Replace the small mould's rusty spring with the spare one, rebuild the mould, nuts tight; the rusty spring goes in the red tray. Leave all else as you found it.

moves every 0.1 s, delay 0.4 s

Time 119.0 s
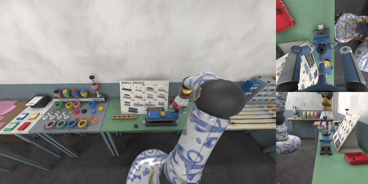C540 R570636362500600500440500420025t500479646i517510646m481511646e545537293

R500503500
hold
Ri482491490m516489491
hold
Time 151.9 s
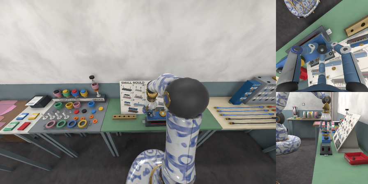C540 R518642362500600500461500592025t500480646i518510646m482511646e524536293

hold
Rt500516493
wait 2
R500499500500523499500
R500499500500546499500
R500499500500555500500t500517492i478488488m520489489
R500499500501552500500t500519490i475487485m523487486
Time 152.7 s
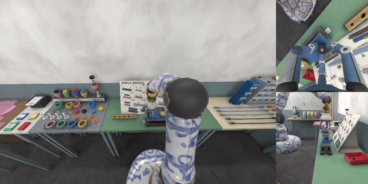C540 R518642362500600500471500596025t500480646i518510646m482511646e523536293

R500499500500533499500t500521489i473486483m525485484
R500499500500512500500t500522488i472485481m526485483
R500499500500502500500t500520490i474486484m523486485
Rt500522488i472485481m526485483
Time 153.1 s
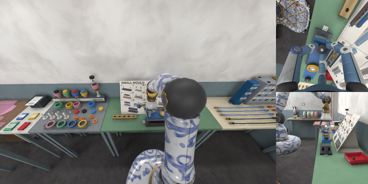C540 R518642362500600500525501597025t500480646i518510646m482511646e522536293

hold
R500498500500504500500
R500498500500523500500i471485482m525484483
R500499500500544500500
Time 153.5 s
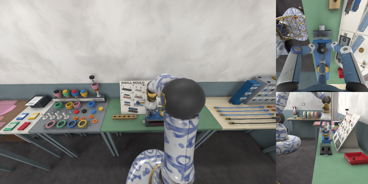C540 R518642362500600500552500586025t500480646i518510646m483512646e522536292

R500499500500554499500t500519490i474488484m522485486
R500498500500553499500t500521489i472487483m523484484
R500499500500534500500i469489481m523480483
R501499500500513500500t500521489i467494482m521476484
